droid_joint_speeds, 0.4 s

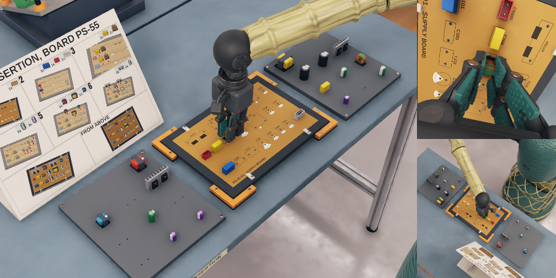R joints 122 23 67 102 -63 -76 -26, 692 33 56, 0 0 -100, 100 9 0, 14. Torso joints 440. Camera -69 724 1102, 53 -44 -72, -63 -77 0

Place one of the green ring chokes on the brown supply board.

[0.00, 0.00, -0.01, 0.00, 0.00, 0.01, 0.00, 1.00, 0.000]
